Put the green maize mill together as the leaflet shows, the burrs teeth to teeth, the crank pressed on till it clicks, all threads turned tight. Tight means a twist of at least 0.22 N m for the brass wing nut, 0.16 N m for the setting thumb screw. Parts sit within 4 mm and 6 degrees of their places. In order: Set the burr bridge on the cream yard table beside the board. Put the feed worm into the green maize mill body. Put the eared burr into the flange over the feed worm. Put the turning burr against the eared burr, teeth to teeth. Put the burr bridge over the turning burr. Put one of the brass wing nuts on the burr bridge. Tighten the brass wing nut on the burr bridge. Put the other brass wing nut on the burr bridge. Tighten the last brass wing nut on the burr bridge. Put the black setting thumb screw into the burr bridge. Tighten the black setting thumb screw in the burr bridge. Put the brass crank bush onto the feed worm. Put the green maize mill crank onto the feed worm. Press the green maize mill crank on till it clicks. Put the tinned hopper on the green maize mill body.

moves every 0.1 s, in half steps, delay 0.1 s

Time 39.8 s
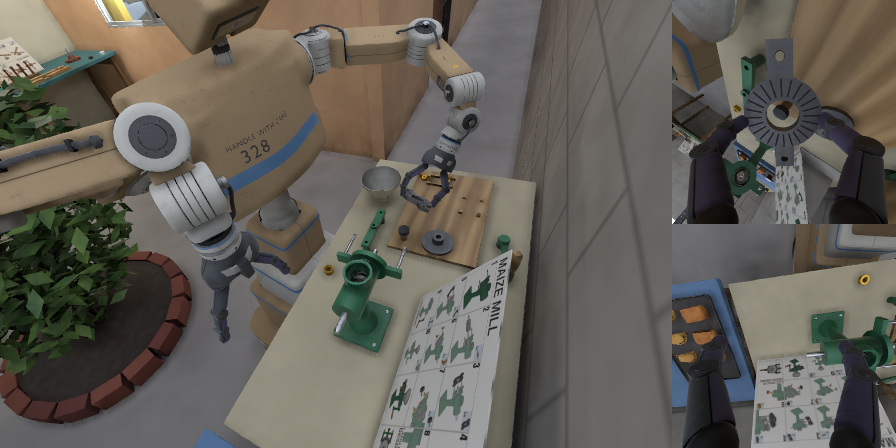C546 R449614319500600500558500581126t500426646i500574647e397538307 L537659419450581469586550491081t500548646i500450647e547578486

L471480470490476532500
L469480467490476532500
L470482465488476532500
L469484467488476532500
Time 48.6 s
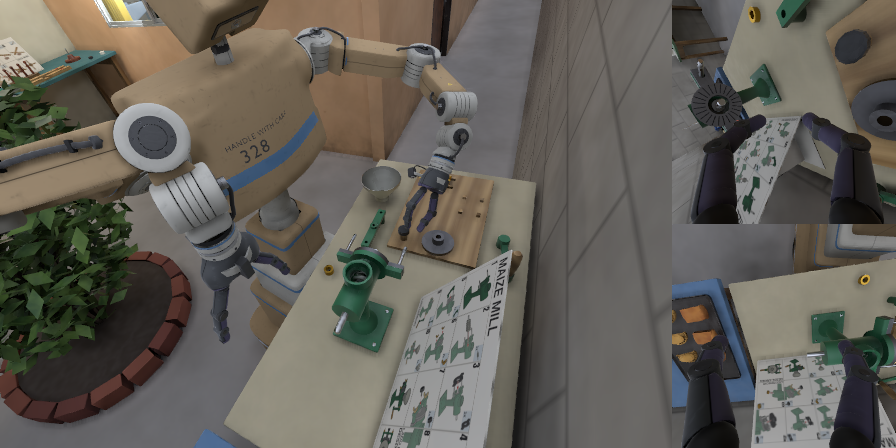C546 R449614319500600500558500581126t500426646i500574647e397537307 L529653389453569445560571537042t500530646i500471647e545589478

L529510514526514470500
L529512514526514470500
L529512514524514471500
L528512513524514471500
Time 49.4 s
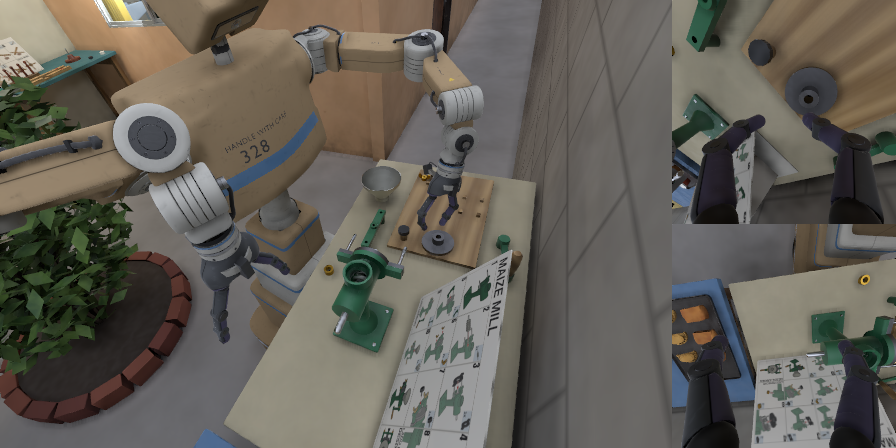C546 R449614319500600500558500581126t500426646i500574647e397537307 L544661395482597483589523539044t500530646i500470646e541575456

L514522508521510476500
L507518506515508481500
L501516504
L497516505
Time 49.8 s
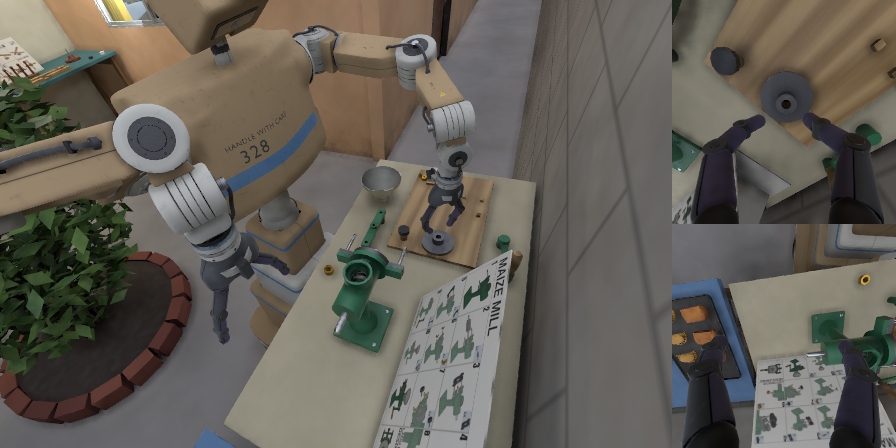C546 R448614319500600500558500581126t500426646i500574647e397537307 L548665396498600499594502534044t500530646i500470646e535575445

L497512503
hold
hold
L499498504
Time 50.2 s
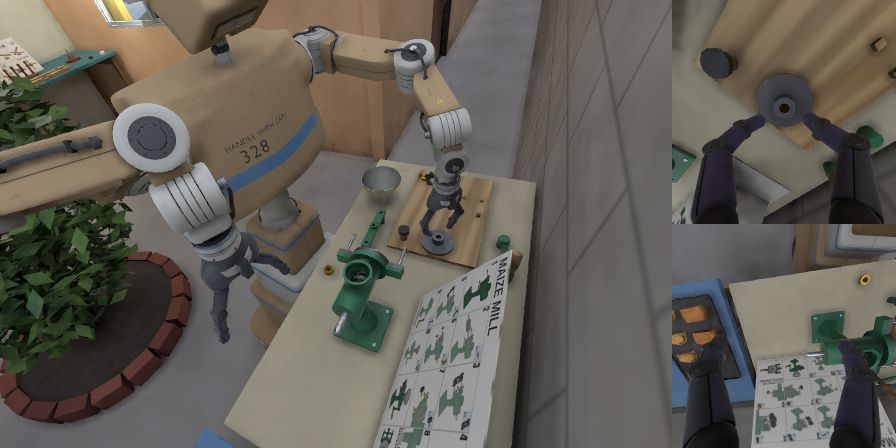C546 R449614319500600500558500581126t500426646i500574647e397537307 L548668396500600500594501533044t500530646i500470646e535576444

hold
hold
L498528506501500498500e491512485
L498556506e485532486
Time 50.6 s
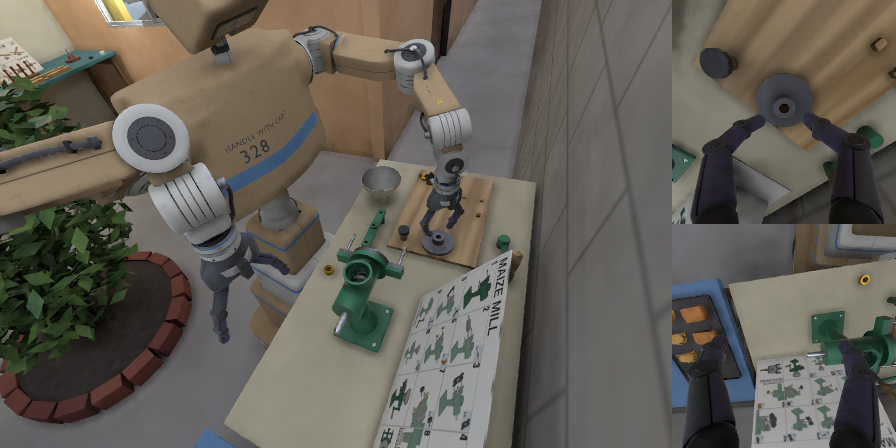C546 R448614319500600500558500581126t500426646i500574647e397537307 L548668396500600499594500533044t500530646i500470646e535577444

L498558506
L499538504
L499516504
L499504504
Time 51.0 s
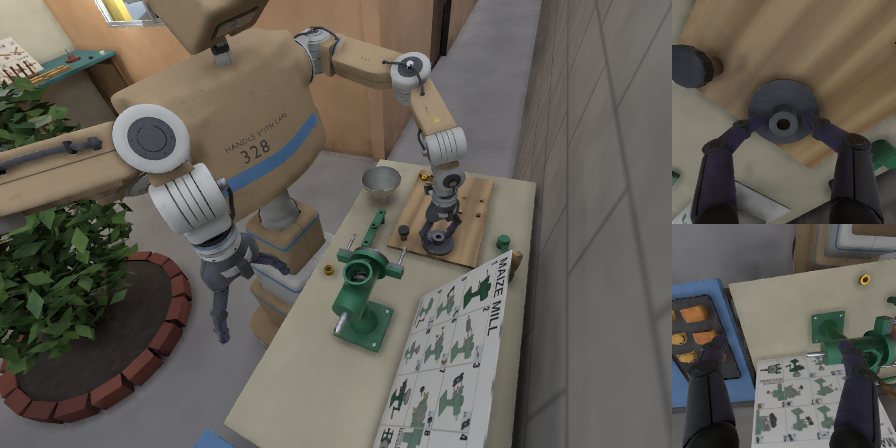C546 R449614319500600500558500581126t500426646i500574647e397538307 L548679397500600500594500533044t500530646i500470646e533582442

hold
hold
Lt500495500i500504501
hold
Lt500495500
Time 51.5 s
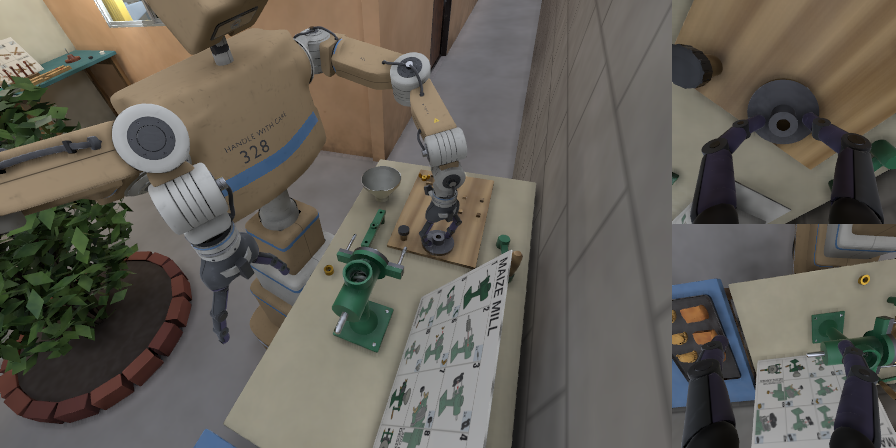C546 R448614319500600500558500581126t500426646i500574647e397537307 L548679397501600500594500533043t500530646i500470646e532583442

Lt500495500i500505500
Lt500495500i500505500
Lt500495500i500506500
Lt500499500
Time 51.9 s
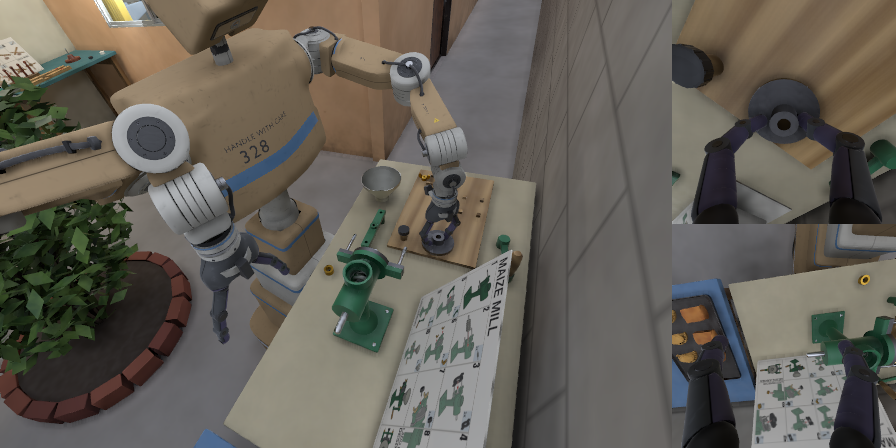C546 R448614319500600500558500581126t500426646i500574647e397537307 L548679397500600500594500533034t500523646i500473647e532583442

Lt500501500i500506500
hold
Li500506500
Li500506500
hold
Li500506500
Li500507499
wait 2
Lt500495498i500506498
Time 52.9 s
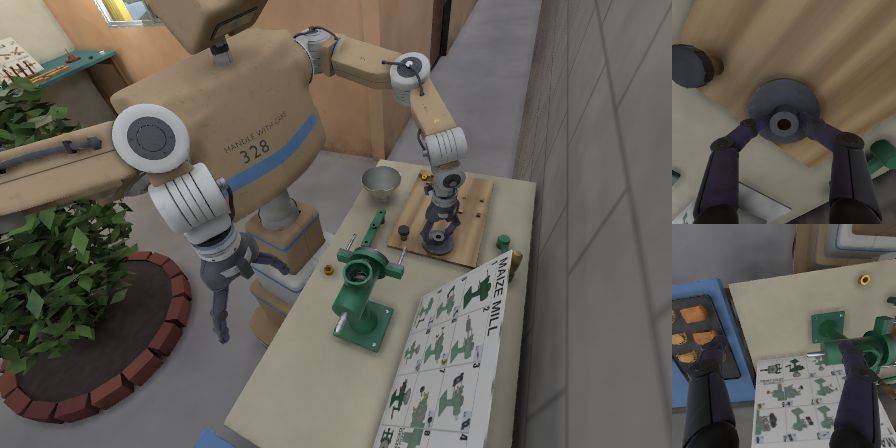C546 R448614319500600500558500581126t500426646i500574647e397537307 L548679397500600500594500533029t500523646i500478647e532583442

Lt500486495i500519493
Lt500478491i500531486
Lt500476490i500535483
hold
Lt500478491i500534484
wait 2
L499474504496500501500
L498450506491500504500
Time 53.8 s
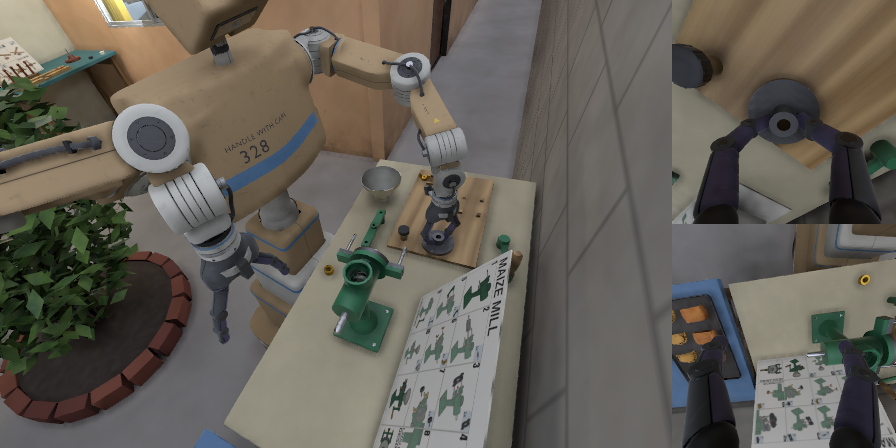C546 R448614319500600500558500581126t500426646i500574647e397537307 L548679397500600500594500533025t500521645i500480646e532583442

L495438505479500509500
L484438504469500517500
L479444503462500519500
L473450501462500519500
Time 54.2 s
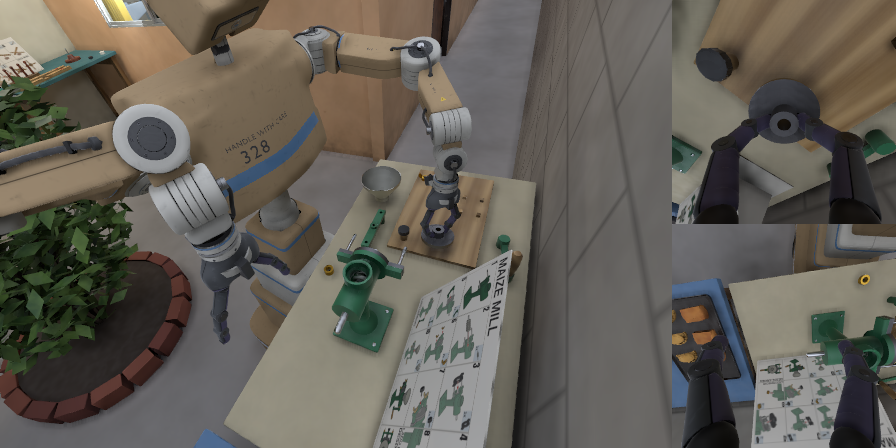C546 R449614319500600500558500581126t500426646i500574647e397537307 L547670397494599487594510533025t500521646i500480646e540578455

L467456500462500519500
L462460496462500519500
L460464496462502519500
L458466495462502519500
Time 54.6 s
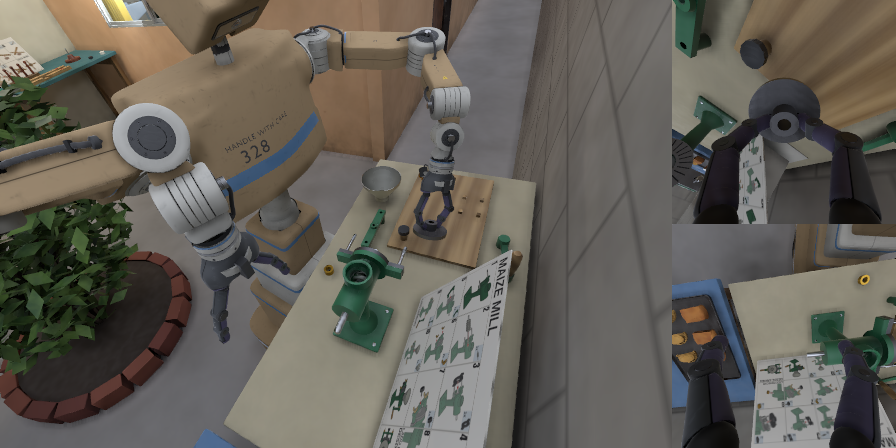C546 R449614319500600500558500581126t500426646i500574647e397538307 L540661395483591462592529528025t500521646i500480646e546579474

L458470493462500519500
L457472491462500519500e495530559
L455474488460500519500e491534551
L455476488460500519500
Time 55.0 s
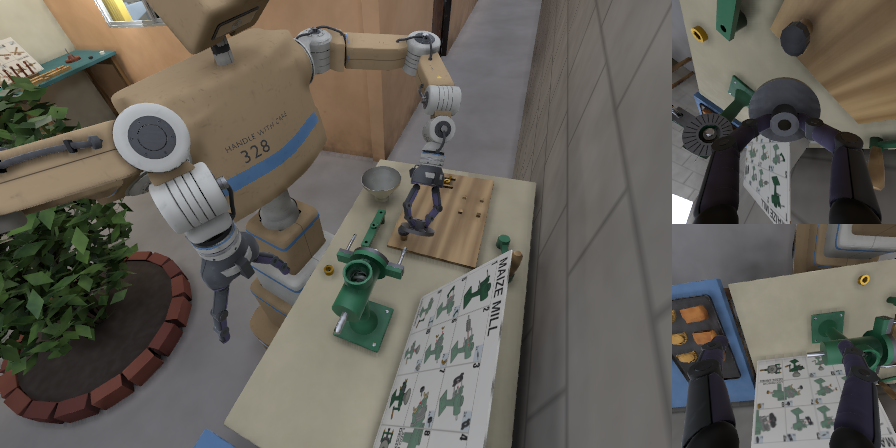C546 R449614319500600500558500581126t500426646i500574647e397538307 L532656393472575440587546518024t500521646i500480646e546585488

L454480486460500519500
L454480486460502519500
L455482482462502519500
L456484480462500519500
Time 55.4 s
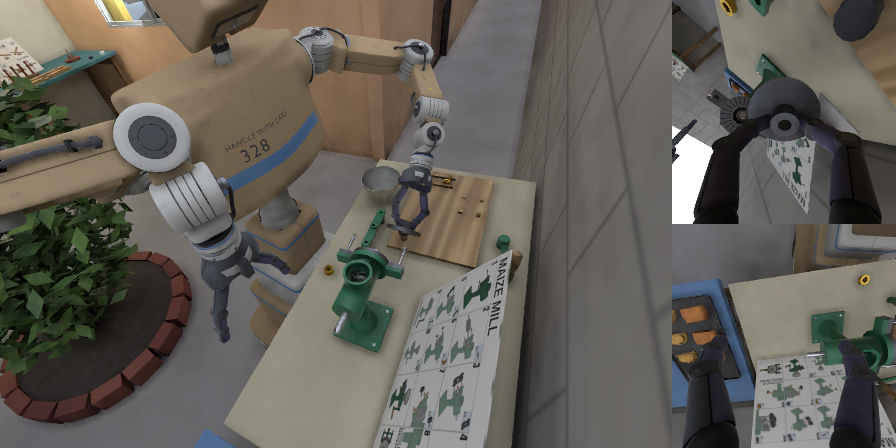C546 R449614319500600500558500581126t500426646i500574647e397537307 L523652390464556425581558505024t500522646i500481646e543594496

L455488476460500519500
L457488474460500519500
L458490471462500519500
L461492467462500517500
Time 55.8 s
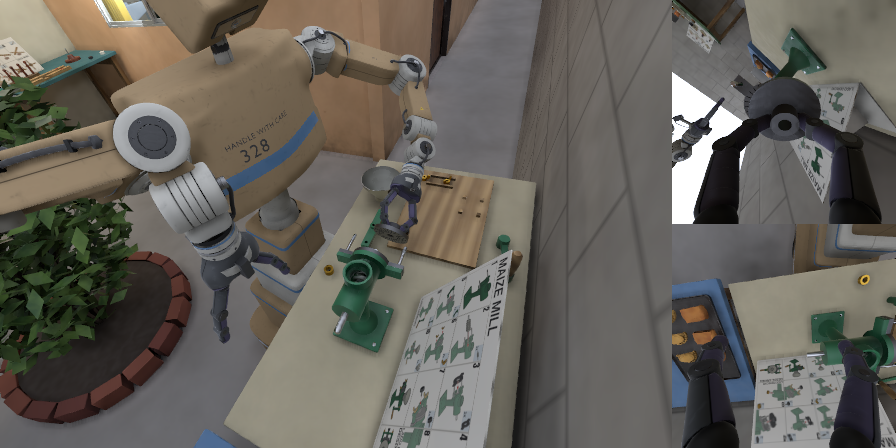C546 R449614319500600500558500581126t500426646i500574647e397537307 L514649384458526413572568485024t500522646i500481646e538605497

L471494470467500514500
L481496477479500511500
L487498480488498505500
L488496482
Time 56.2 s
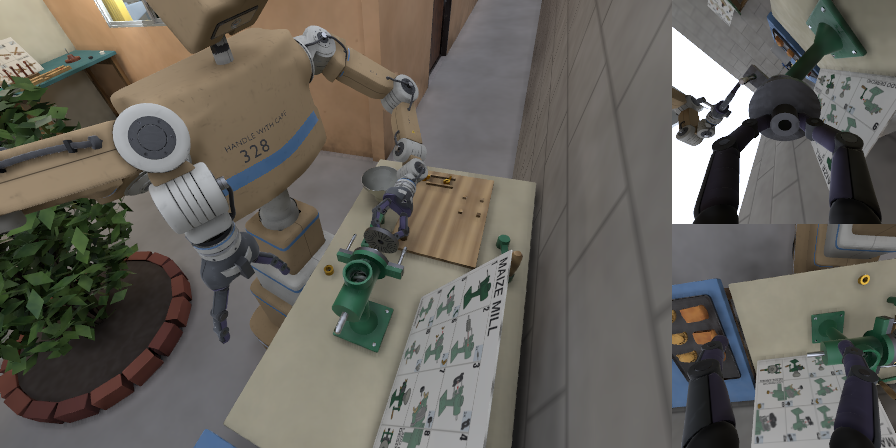C546 R449614319500600500558500581126t500426646i500574647e397537307 L508648378456502410564570470024t500522646i500481646e532616492

L490496489
hold
L498496499
hold
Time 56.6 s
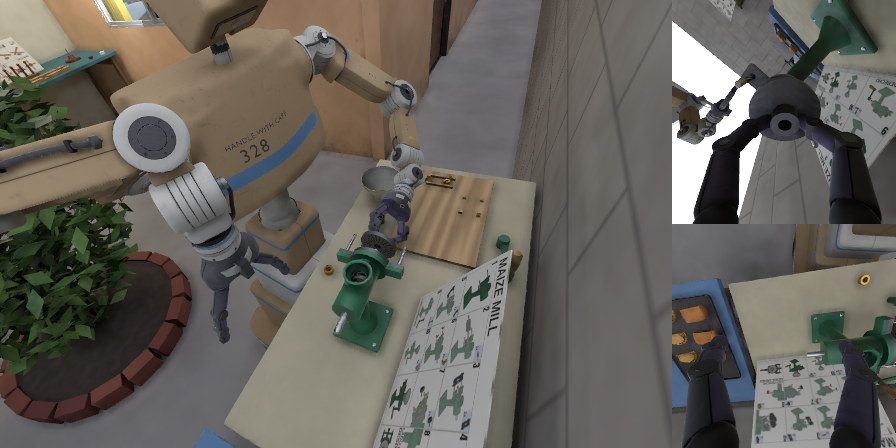C546 R449614319500600500558500581126t500426646i500574647e397537307 L506648375457500410564570470024t500522646i500481646e531618490

hold
hold
L493494496491494504500
L490492491485488509500
L488494489488490507500
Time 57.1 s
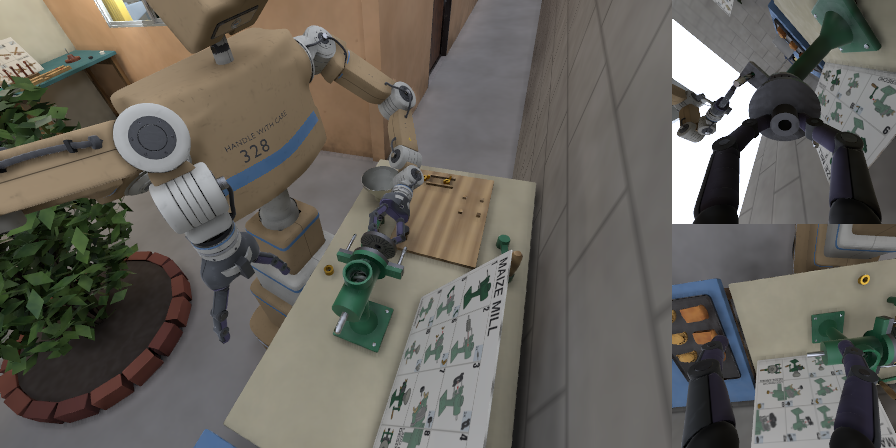C546 R449614319500600500558500581126t500426646i500574647e397537307 L506648374459497409564570469024t500522646i500481646e530619489

L492494490
L494496492
L494496492
L492494490
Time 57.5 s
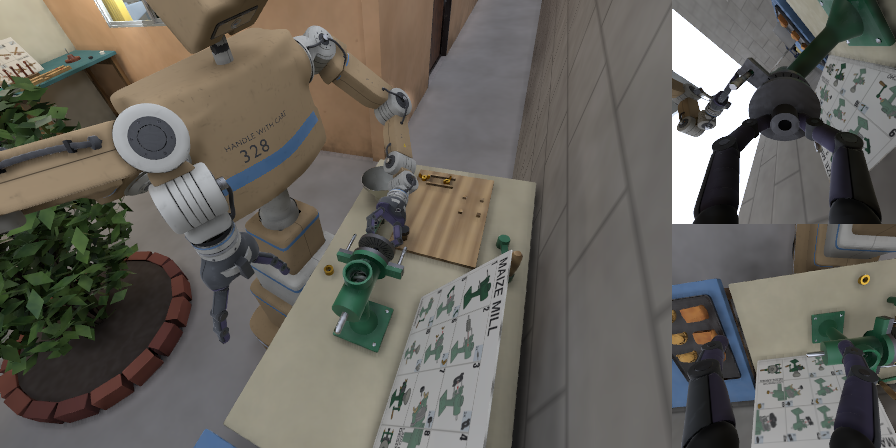C546 R449614319500600500558500581126t500426646i500574647e397537307 L505647372463492408564570468024t500522646i500481646e527622488

L491494487
L487496478
L483496469
L484494473
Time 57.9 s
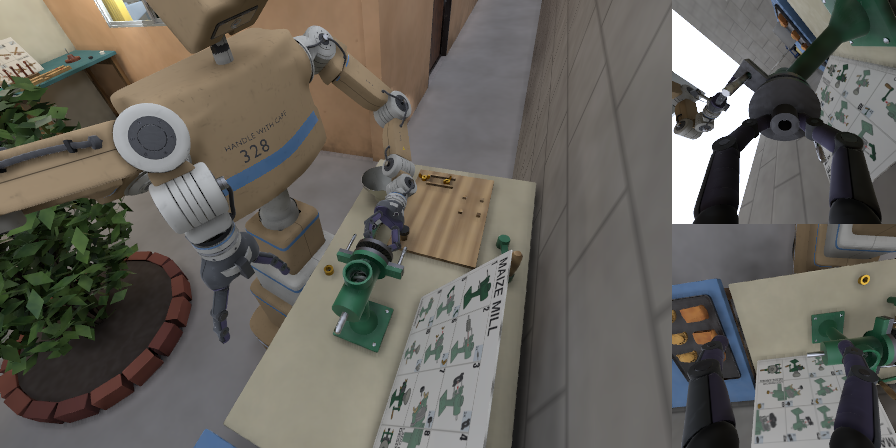C546 R449614319500600500558500581126t500426646i500574647e397537307 L503647368462492408563570468024t500522646i500481646e526623485

L491494487t500476489i500532484
L496496499500498500500
L498496499
hold
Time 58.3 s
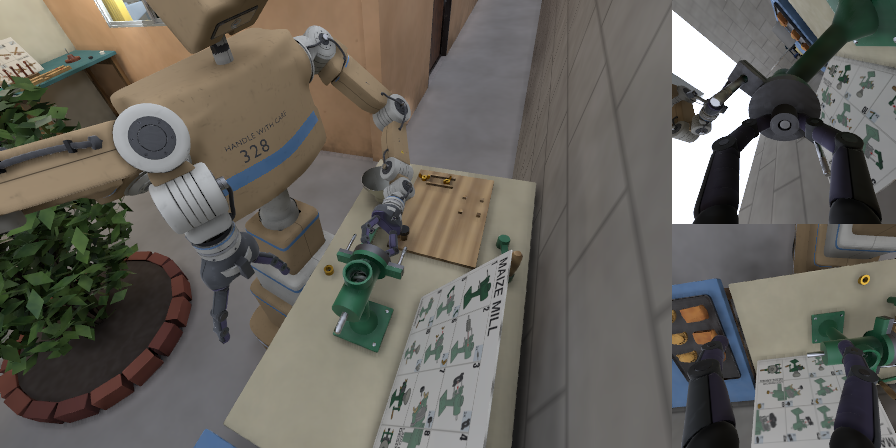C546 R449614319500600500558500581126t500426646i500574647e397537307 L501647365463493407564570469024t500521646i500481646e525624482

hold
L498496501t500486495i500519493
Lt500499500i500502500e506496493
Lt500502500i500498500
Lt500503500i500496500
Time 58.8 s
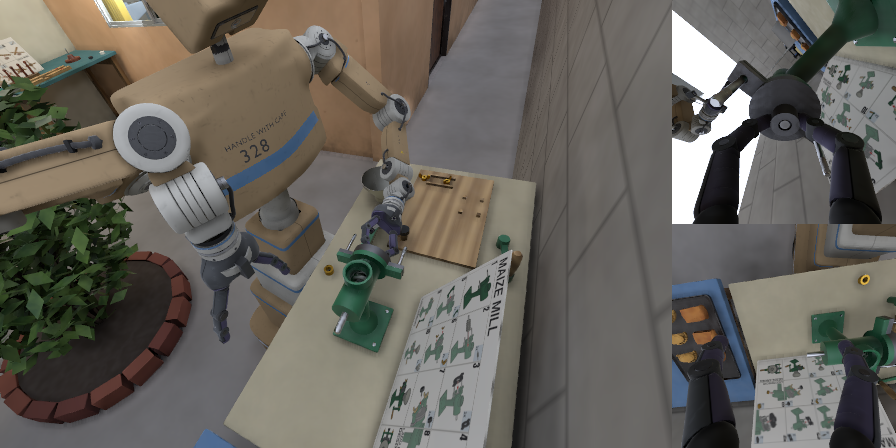C546 R449614319500600500558500581126t500426646i500574647e397537307 L501647365463492407564570469026t500523646i500480646e525624482

Lt500504500i500493500
Lt500504500i500493500
Lt500505500i500493500
hold
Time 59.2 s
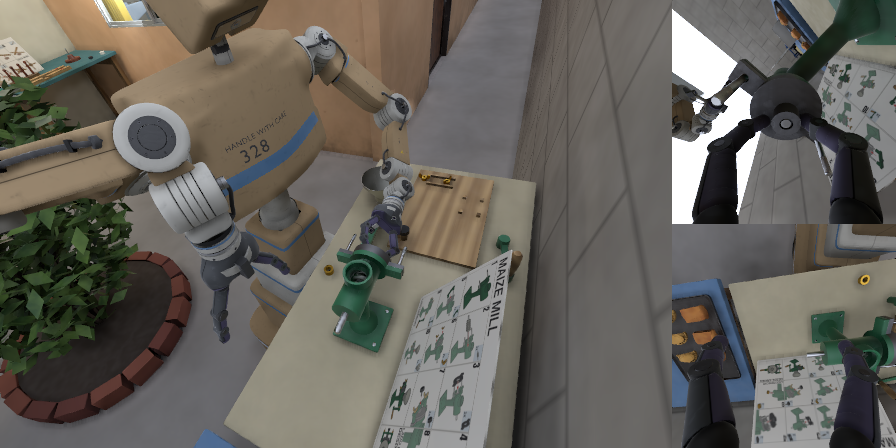C546 R449614319500600500558500581126t500426646i500574647e397537307 L501647365463492407564570469035t500527646i500475646e526624481

L506500518502502499500
L524500552t500498500i500504500
L533498573508504492500t500488497i500518495
L527496563515508483500t500479494i500530490
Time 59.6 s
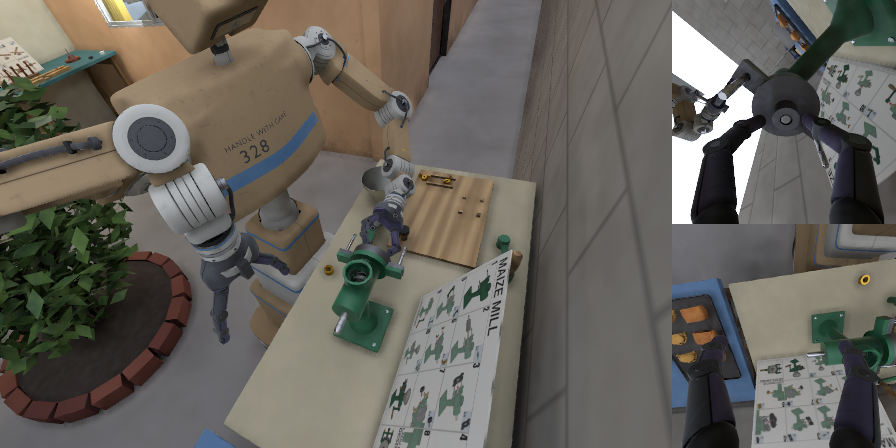C546 R449614319500600500558500581126t500426646i500574647e397537307 L503647369462493408564570469041t500529646i500472646e527622485

L515494545521514476500t500502501i500496501
L509496535525516474500
L505496534528516472500
L503496536526516472500
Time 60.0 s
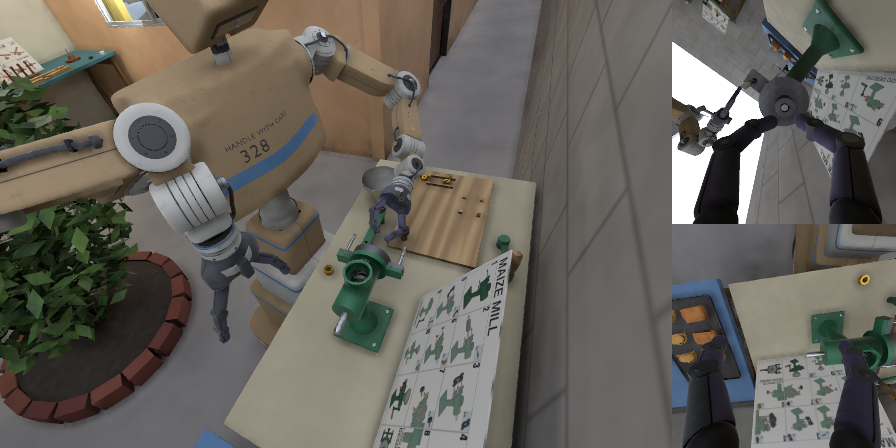C546 R449614319500600500558500581126t500426646i500574647e397537307 L507647380456511411572565473027t500523645i500480645e535611494

L501496535526516472500
L499498537528516472500
L497498534528516472500
L495500534526516472500
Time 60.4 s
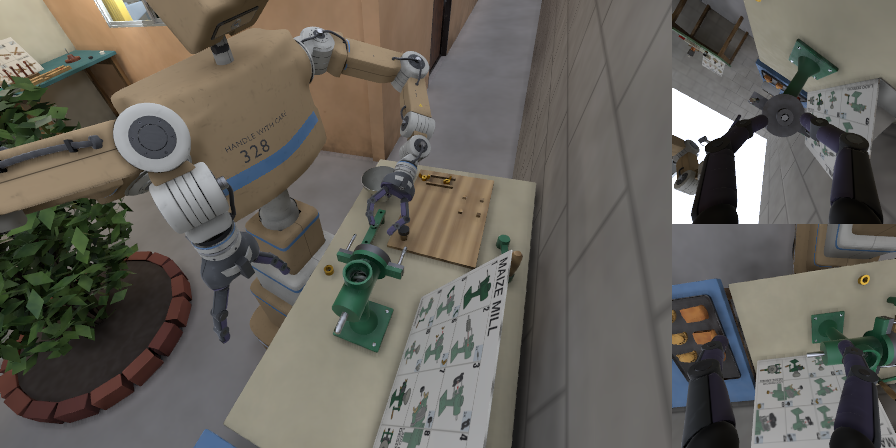C546 R449614319500600500558500581126t500426646i500574647e397537307 L508648387452536420581554476037t500527646i500474646e541599496

L493500533526516472500
L491500533527516474500
L491502533527514474500
L491504533528514472500e513450464
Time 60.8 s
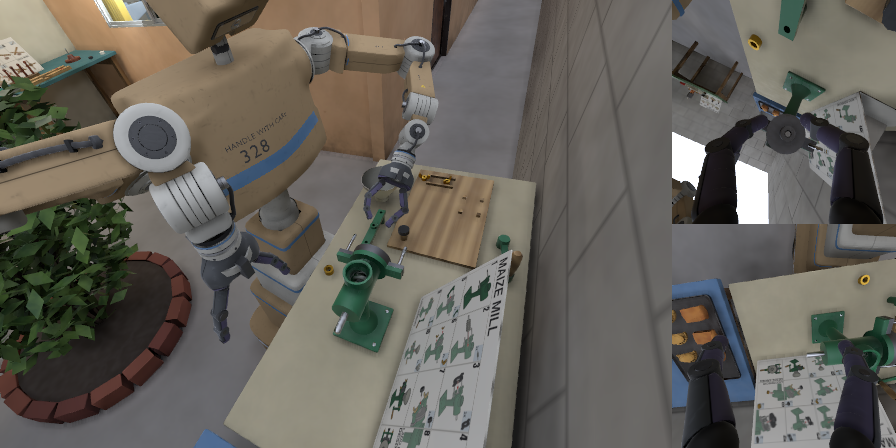C546 R449614319500600500558500581126t500426646i500574647e397537307 L507649393453556432587544477037t500527646i500473646e544590494

L490504532528516472500
L490506530528516472500
L488508530528516472500
L486510529528516472500
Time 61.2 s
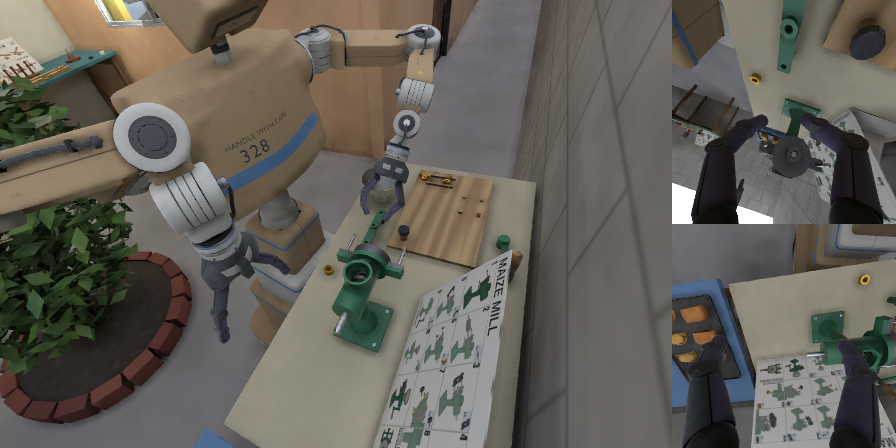C546 R449614319500600500558500581126t500426646i500574647e397537307 L506651401461578451592530474037t500527646i500473646e547581487

L486512529526514472500
L487516528526514472500
L487518526528514472500
L488520522528516472500
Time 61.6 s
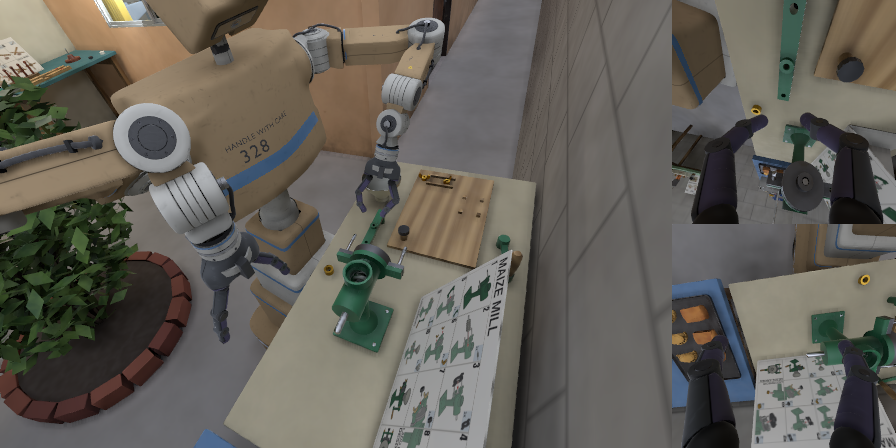C546 R449614319500600500558500581126t500426646i500574647e397537307 L504654407474591469594517469037t500527646i500473646e546574474

L489524518526514472500
L490526514525514474500
L491526510525512475500e459488411
L494522507520510480500
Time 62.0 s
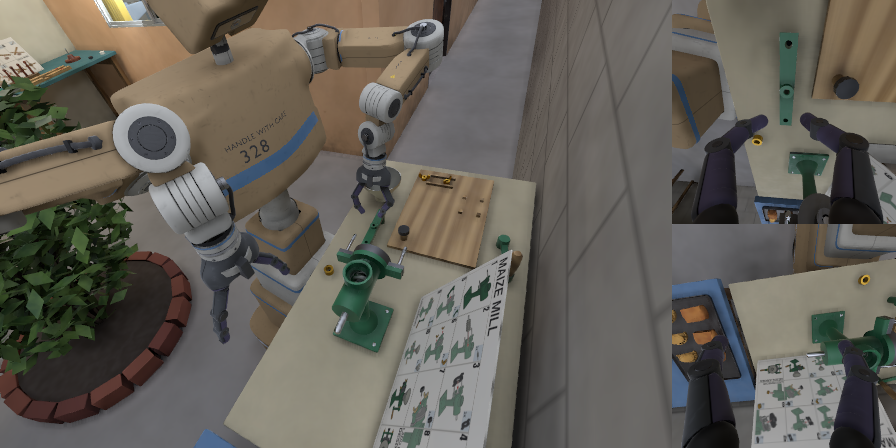C546 R449614319500600500558500581126t500426646i500574647e397537307 L502660411490599489592505461037t500527646i500473646e541571456

L495518505514508487500
L497516503506504493500
L499514502
L501508504
